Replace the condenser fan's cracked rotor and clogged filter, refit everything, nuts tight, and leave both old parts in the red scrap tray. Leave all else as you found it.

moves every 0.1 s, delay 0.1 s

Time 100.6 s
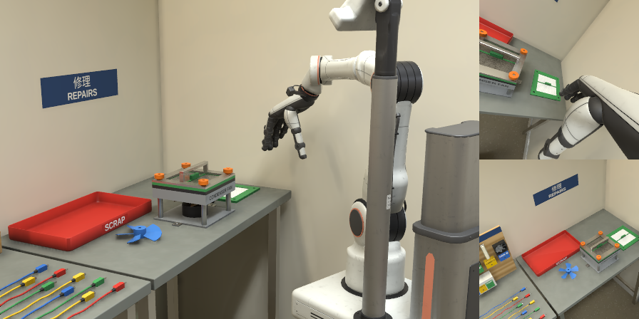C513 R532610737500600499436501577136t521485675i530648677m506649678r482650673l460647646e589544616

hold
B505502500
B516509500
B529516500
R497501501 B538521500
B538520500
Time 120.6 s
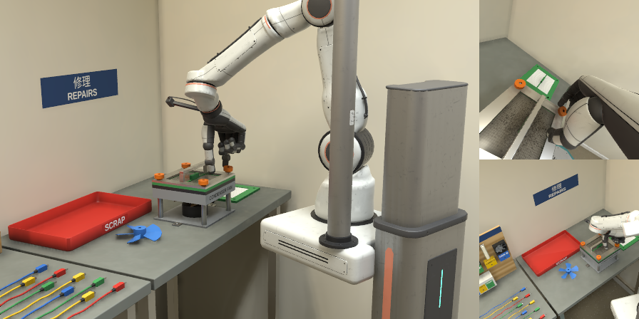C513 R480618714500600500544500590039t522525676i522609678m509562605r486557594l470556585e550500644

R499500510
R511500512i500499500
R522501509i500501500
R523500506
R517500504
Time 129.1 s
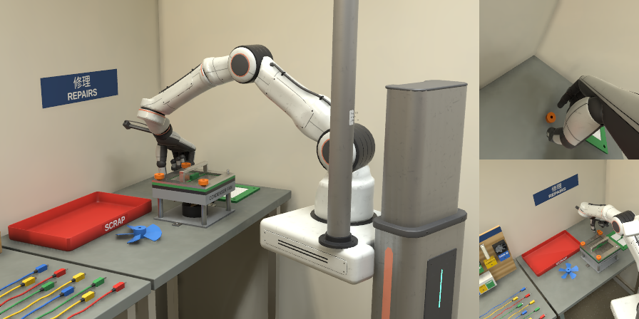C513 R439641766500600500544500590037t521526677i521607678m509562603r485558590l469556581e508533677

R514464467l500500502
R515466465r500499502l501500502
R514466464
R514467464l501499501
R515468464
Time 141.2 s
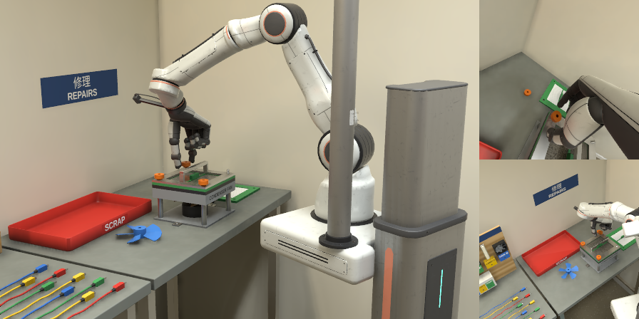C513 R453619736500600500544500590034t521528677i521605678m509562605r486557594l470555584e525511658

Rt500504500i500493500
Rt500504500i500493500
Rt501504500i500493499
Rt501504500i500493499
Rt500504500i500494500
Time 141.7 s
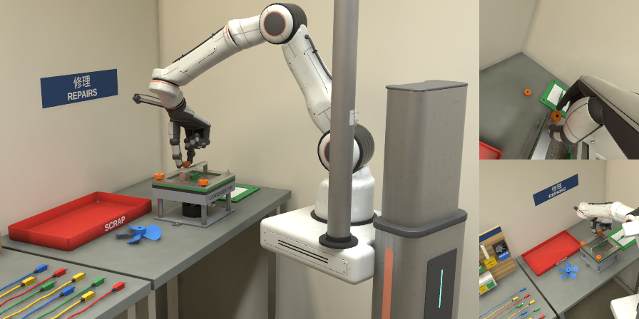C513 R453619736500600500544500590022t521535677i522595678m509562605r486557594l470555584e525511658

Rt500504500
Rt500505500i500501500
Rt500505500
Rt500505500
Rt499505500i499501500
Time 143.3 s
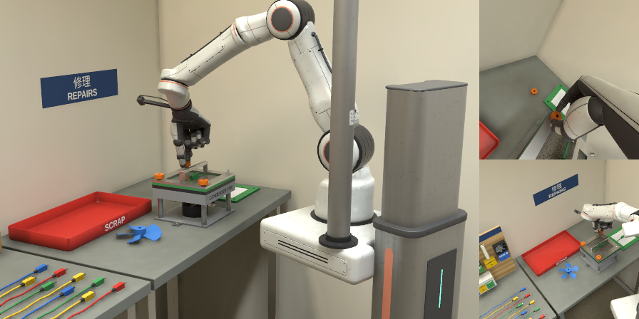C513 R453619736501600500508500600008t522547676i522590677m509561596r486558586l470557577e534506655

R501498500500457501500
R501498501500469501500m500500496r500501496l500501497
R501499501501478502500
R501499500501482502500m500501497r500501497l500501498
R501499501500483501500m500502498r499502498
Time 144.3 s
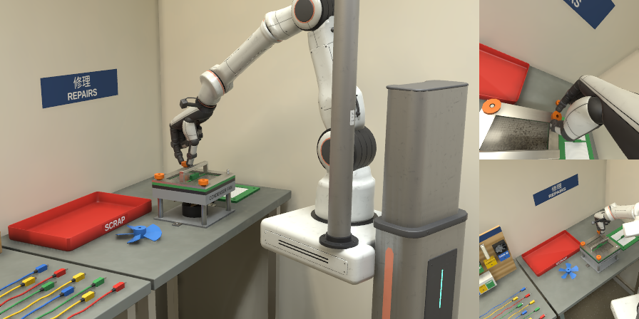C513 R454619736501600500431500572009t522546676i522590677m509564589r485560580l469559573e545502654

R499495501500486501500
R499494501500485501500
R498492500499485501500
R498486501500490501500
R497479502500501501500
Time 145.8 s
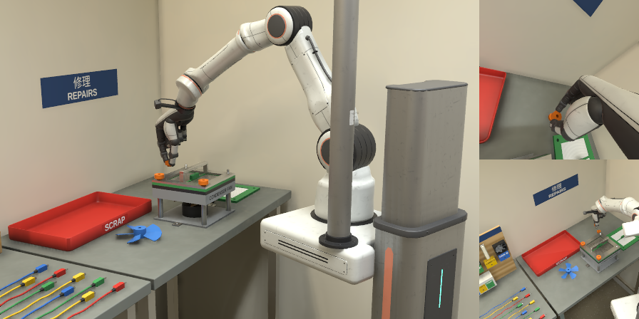C513 R436625758500600499452501588009t522546676i522590677m509564589r485560580l469559573e526515670

R480521527501517500500
R480522527501518500500
R481523526502519500500
R482524525502518500500
R483525523501517500500
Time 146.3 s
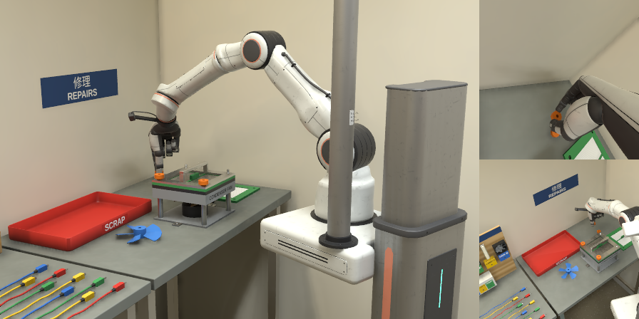C513 R426637771500600499480501598009t522546676i522590677m509564589r485560580l469559573e513528679

R485527520501517500500
R490526514501515500500
R496520506501510500500
R499513502501506500500t500524492r500502499
R500509500501504500500
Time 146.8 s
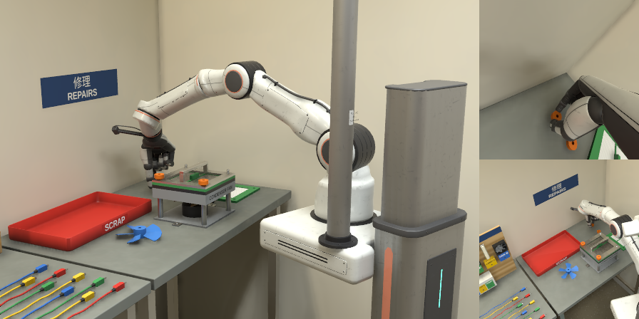C513 R420650779500600500506500600009t522546676i522590677m509564589r486560580l469559573e501550686

R501507499501503500500
hold
hold
R502499500t501519494i503482494
Rt500507498i501493498
R501498500t500499500i500501500
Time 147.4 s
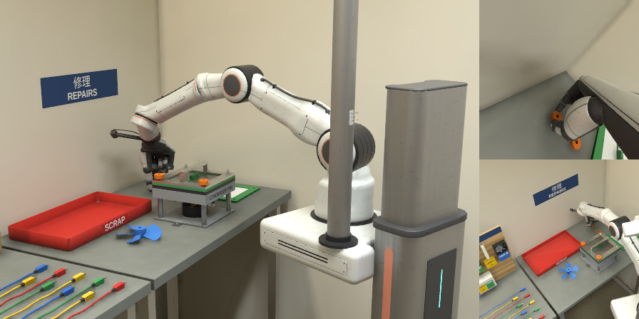C513 R420652779500600500509499600009t521546676i521591678m509564590r486561579l469559573e500552686

Ri500501500
Rt500498500i500501500
Rt500498500i500501500
R502498500t500494500i500505500m500500502r500499501l500499501
R502495499t500487500i500511500m500497505r500498506l501497504
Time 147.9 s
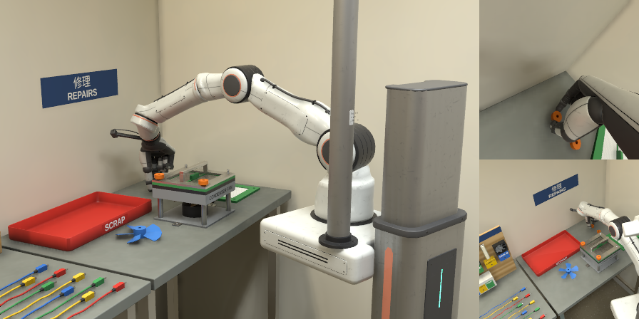C513 R420652779500600500509500600014t521543676i521593678m509564590r486561579l469559573e500552686

R502486497500501500500t501484500i500515500m500498510r500498505l500498504
R502477493500502500500i500510500m500500509r500498509l501498508
R504471481500503500500i500504500m500500509r500499506
R507472468499505500500m500500506r500500505l501500504
R509473460500505500500t500499500r500500503l501500502
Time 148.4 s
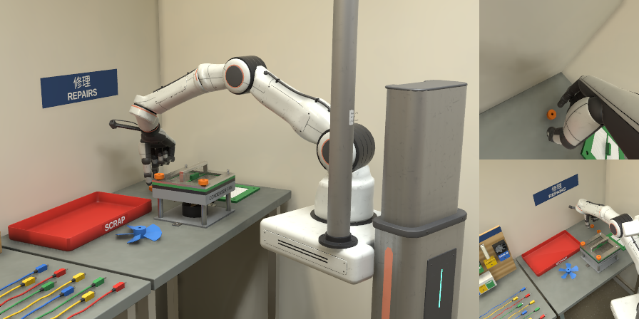C513 R421640771500600500514500599036t521527676i521607678m509561603r486558590l469556582e502542680

R509475456500506500500r500500503l501500502
R510478453499506499500m499500501
R510479452499506499500r500499502l500500502
R510479452499506499500
R510479453499506499500r500499501
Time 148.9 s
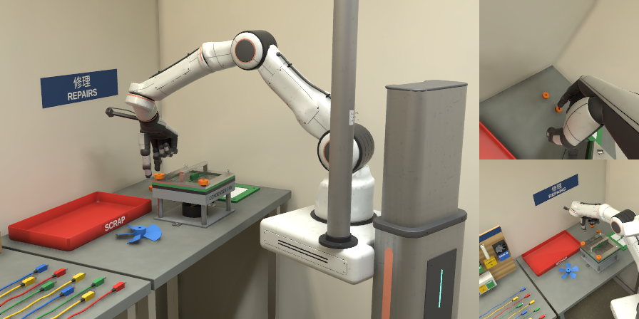C513 R426628747499600502524499597037t521526676i521607678m508561605r486558593l469556584e509525666

R510479453498506499500
R510479453498506499500
R510479453498506499500
R510480453499506499500
R510480453499506499500
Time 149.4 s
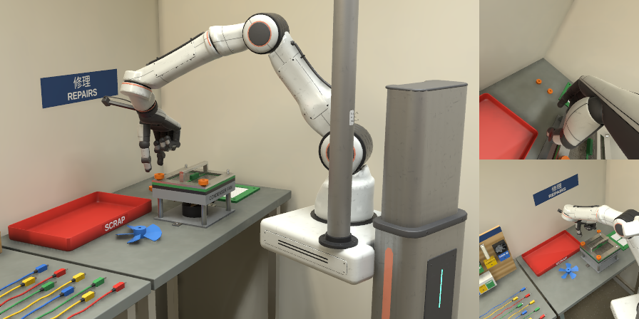C513 R431617721499600501535499594037t521526676i521607678m508561605r486557594l469556585e516515654

R510480453498505499500
R509484457498505499500
R508491465499504499500
R506503476499504499500
R504513485
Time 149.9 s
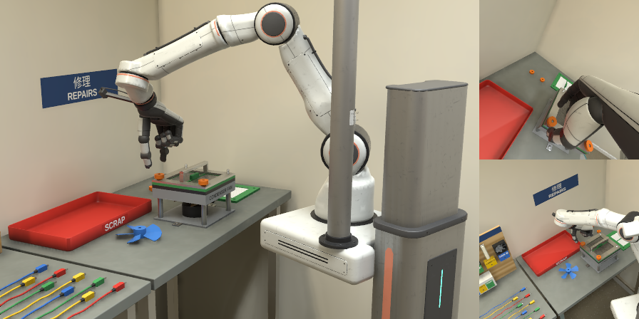C513 R435610702499600501542499591037t521526676i521607678m508561605r486557594l469556585e521511647

R502517493
R502515498499501499500
R501512500
R501509500
R500505496
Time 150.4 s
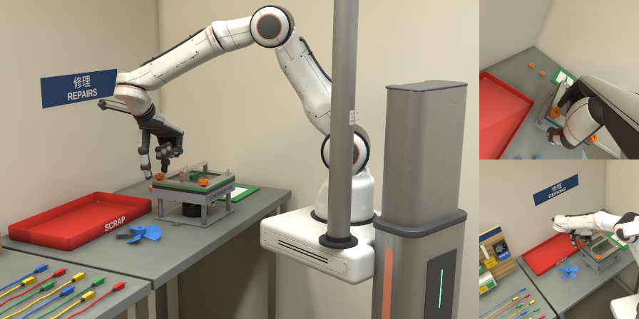C513 R435619699501600500545499589037t521526676i521607678m508561605r486557594l469556585e518513647

R497501494
R490499495
R484499498
R482499493i501493500
R486500486i501491500
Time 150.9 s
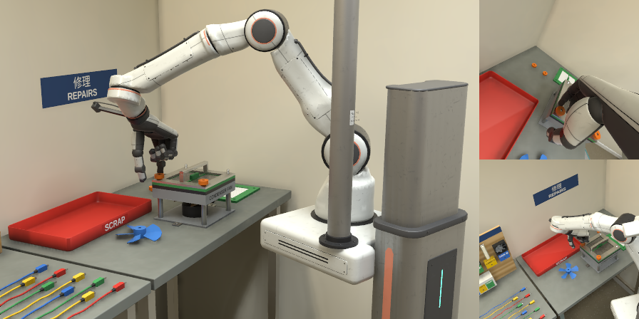C513 R430619698501600501545499589040t521526676i521614678m508561605r486557594l469556585e515515646

R494500480i501489499
R504500478i500489499
R514500482
R519499489i499500500
R521499498i499503500
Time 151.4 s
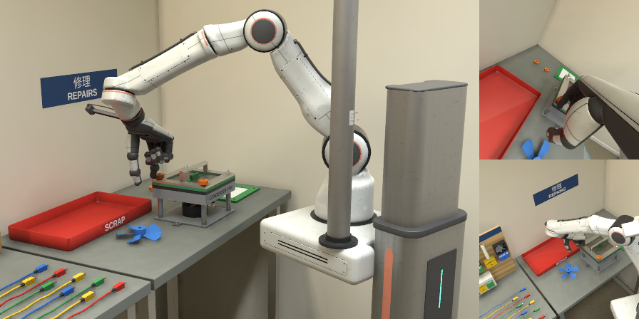C513 R432620688500600501545499590035t521526676i522603678m508561605r486557594l469556585e516514643

R520499506i499504500
R515499514
R507499519i500504501
R498499519i500503501
R490499517i500504501
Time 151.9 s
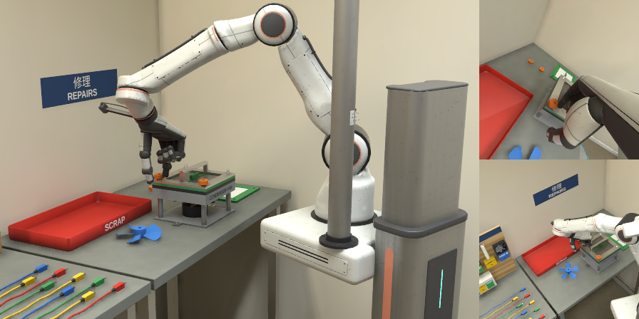C513 R438619694500600500545500589036t521526676i521606678m508561605r486557594l469556585e520511644

R483499511i501501500
R480500503i502497500
R481499494i502494500
R485499486i501492500
R494499480500499501500i501491499
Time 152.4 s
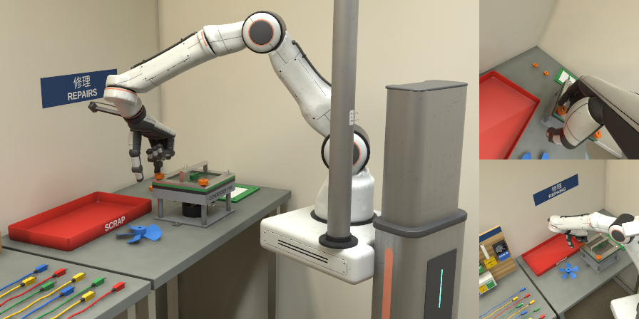C513 R429619697501600500545499589040t521526676i522614679m508561605r486557594l469556585e513516646

R503500477i500490499
R513500480i499493499
R519500487i498497500
R521499498i499502500
R520499506i499503500
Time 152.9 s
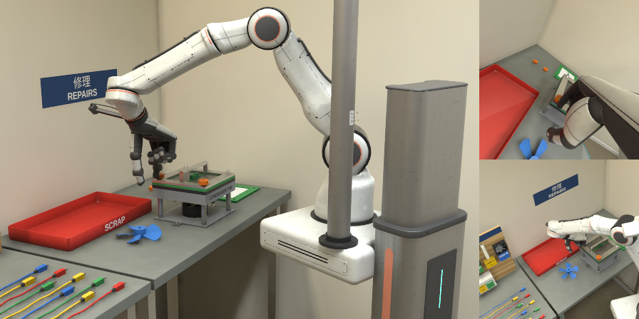C513 R434619688500600501544499590035t521526676i522603678m508561605r486557594l469556585e518512643

R514499513i499504500
R507499518
R498500519i500504501
R491499518i500505501
R491500511
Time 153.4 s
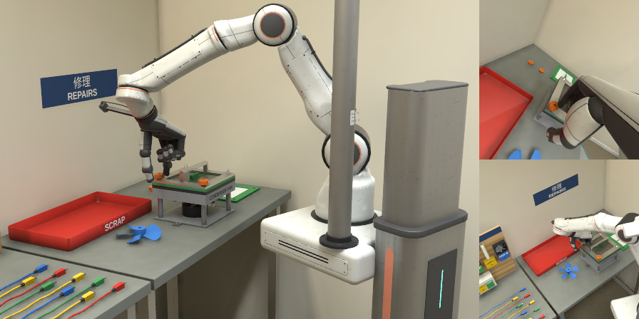C513 R436619697500600500545500589038t521526676i520611678m508561605r486557594l469556585e518512646

Ri501498500
hold
Ri502496500
R498499500i502495499
R491499500
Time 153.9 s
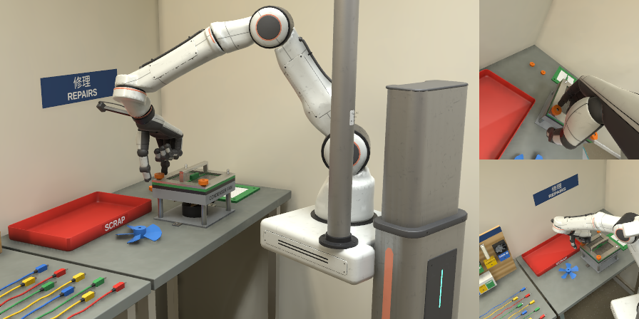C513 R435619698500600500545499589039t521526676i521611678m508561605r486557594l469556585e517513646

R483499499i501494499
R481499493i501492500
R485500486i500491500
R494500480i500491500
R503500478i499493499
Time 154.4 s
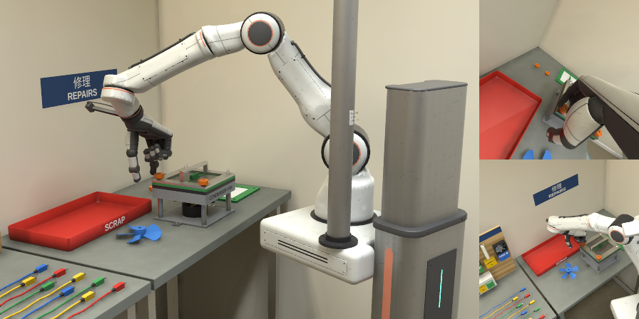C513 R427619695501600501544499590037t521526676i523607678m508561605r486557594l469556585e512516646

R513499482
R519499488i499500500
R520499498i499504500
R519499506
R514499514i499504500
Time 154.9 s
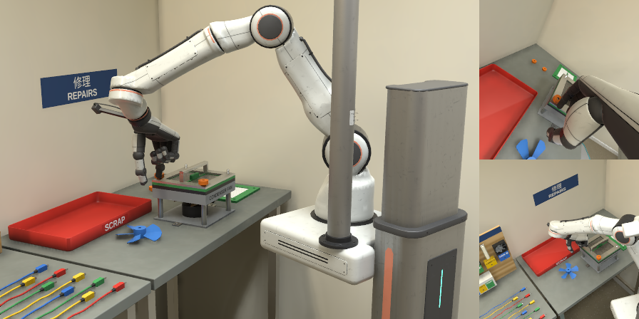C513 R435619689500600501544500590034t521526676i522602677m508561605r486557594l469556585e519511643

R507499519i499506501
R498499520i500507501
R489499518i501507501
R482500511i502503501
R480500503
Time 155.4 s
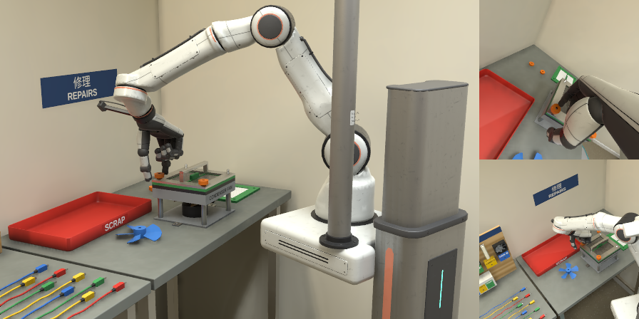C513 R434619698501600500545500589040t521526676i521613678m508561605r486557594l469556585e517513646

R482500494i501496500
R485499487i501493499
R494499481i500491499
R503500478i500490499
R513500481i499492499
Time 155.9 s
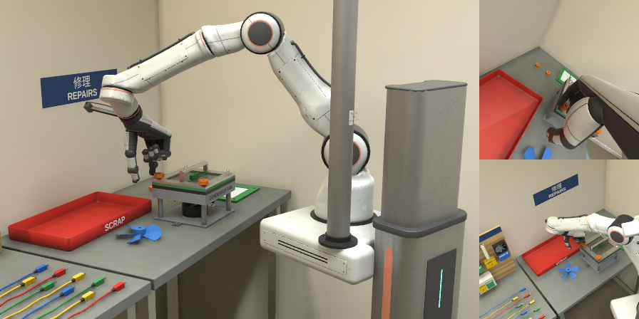C513 R427619692500600501544499590037t521526676i523607678m508561605r486557594l469556585e513515644

R520500486i498496500
R521499497i499500500
R519499506i499502500
R514499514i499504500
R507499519i499506501
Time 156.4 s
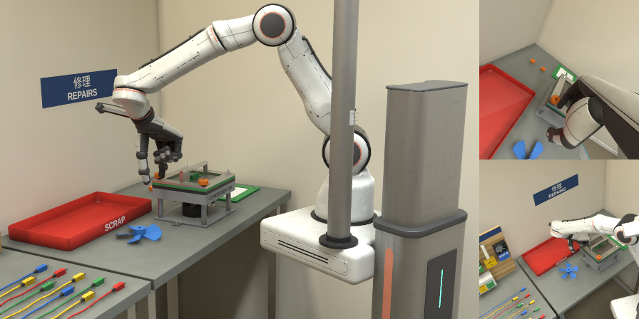C513 R437619691500600500544500590034t521526676i521602677m508561605r486557594l469556585e520511644

R498499520
R489499518i500507501
R482500511i501503500
R480500503i502499500
R481499494i502496500
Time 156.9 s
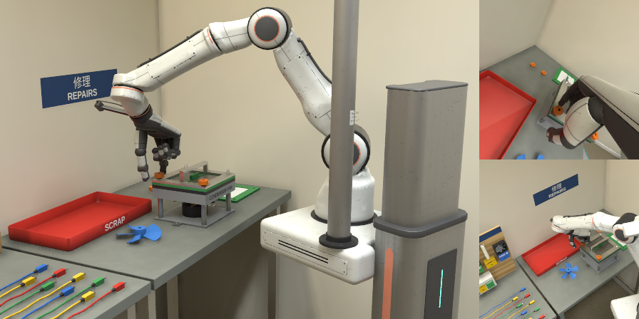C513 R433619698501600500545500589040t521526676i520614678m508561605r486557594l469556585e517513646

R485499486i501493500
R494499480i501491500
R503499478i500490499
R513500481i499492499
R520500487i498497499
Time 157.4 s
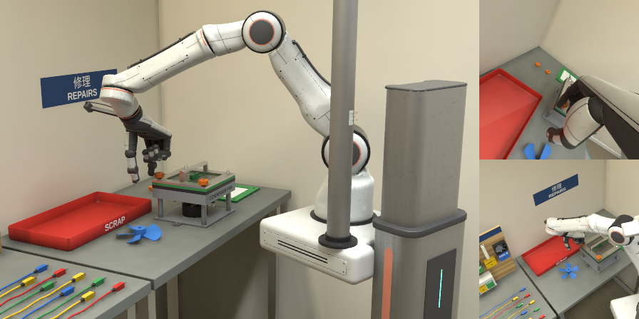C513 R428618690500600501544499590036t521526676i523605678m508561605r486557594l469556585e513515644

R521499497i499501500
R519499506i499503500
R514499514
R507498519i499506501
R498499520i499507501
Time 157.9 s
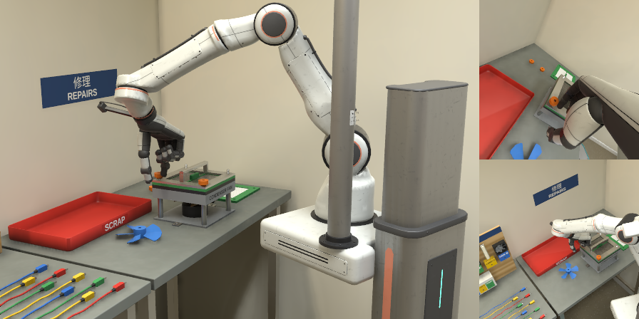C513 R437618692500600500544500590034t521526676i521602677m508561605r486557594l469556585e520511644

R489500518i500507501
R482500511
R480500503
R481499494i502496500
R485499486i502493500
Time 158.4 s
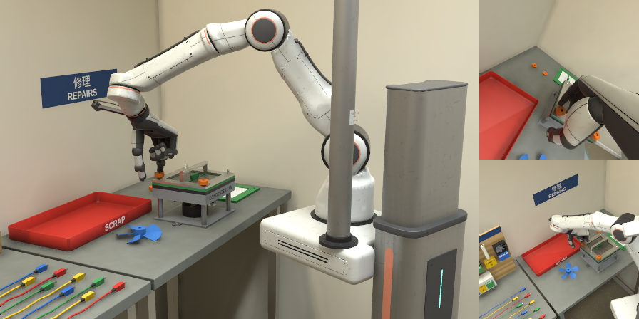C513 R429619697501600500545499589040t521526676i521615678m508561605r486557594l469556585e514515646

R493499480i501491500
R503500478i500490499
R513499481i499492499
R520500486i498496499
R521499497i499500500
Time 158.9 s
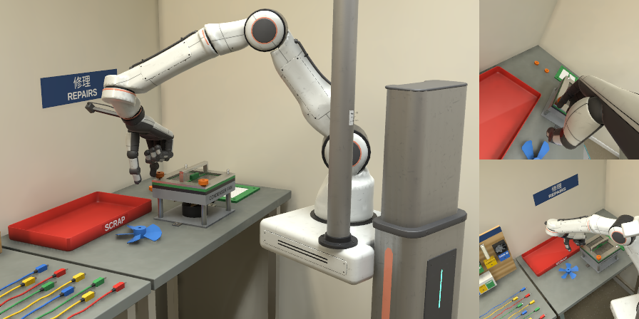C513 R431618688500600501544499590035t521526676i522604678m508561605r486557594l469556585e516513643

R519499506i499502500
R514499514i499505500
R507499519i499505501
R498499520i500507501
R489500517i500505501
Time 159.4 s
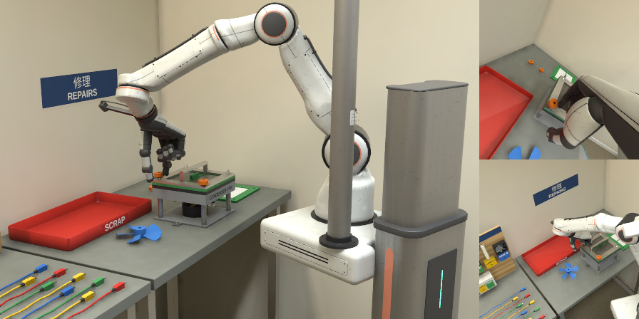C513 R437618694500600500545500589037t521526676i520607678m508561605r486557594l469556585e520511644

R483500510i501501500
R481499503i501497500
R484499497i501495500
R490499495i500494499
R495499502
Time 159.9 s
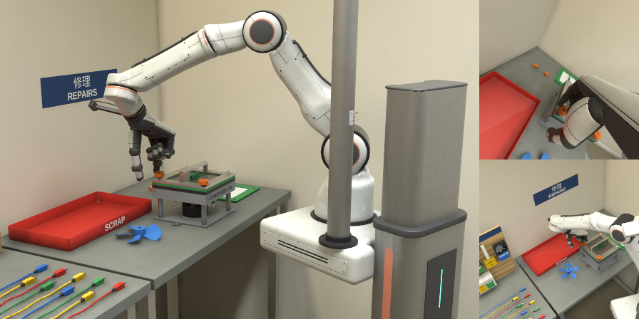C513 R429618697501600500544499590038t521526676i522610679m508561605r486557594l469556585e514515647

R500499510i500496499
R511500512
R522500510i500500501
R523500506
R518499504
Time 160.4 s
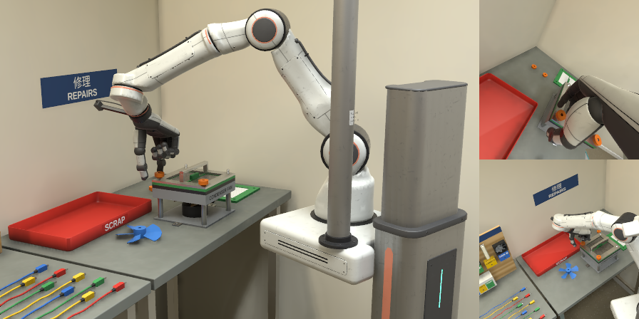C513 R435619702500600500544500590037t521526676i522607678m508561605r486557594l469556585e517513648

R509499502
hold
hold
Rt500502500i500496499
R502499500t500505500i500494499
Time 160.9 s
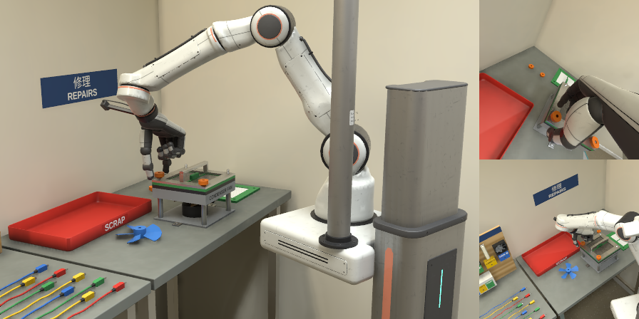C513 R436619703500600500544500590037t521526676i522607679m508561605r486557594l469556585e519512648

hold
Rt500504500i499496500
Rt500503500i499497500
Rt500503500i500496500
Rt500503500i500496500
Rt500503500i500496500
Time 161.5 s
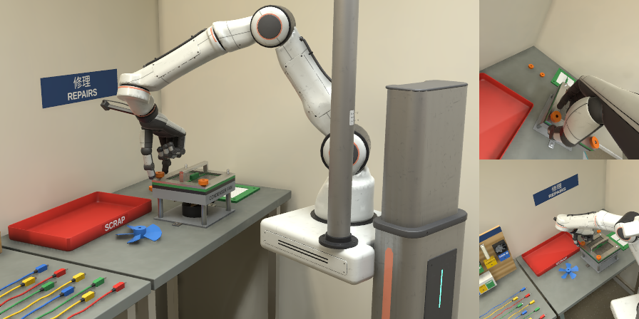C513 R437619703500600500544500590027t521533676i522601678m508561605r486557594l469556585e519512648

Rt500503500i500496500
Rt500503500i500496500
Rt500503500i500496500
Rt500503500i499496500
Rt500503500i499495500
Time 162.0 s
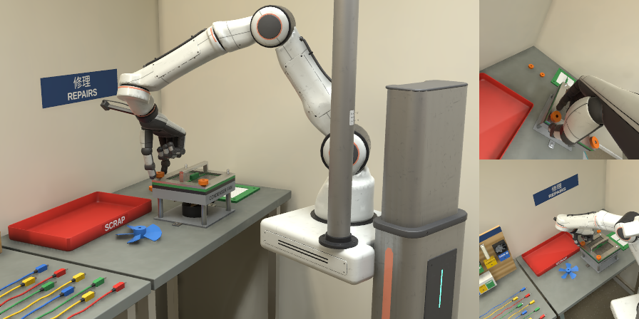C513 R437619703500600500544500590021t521537676i522596678m508561605r486557594l469556585e519512648

Rt500503500i500495500
Rt500503500i500495500
Rt500504500i500494500
Rt500504500i500499500
Rt500504500
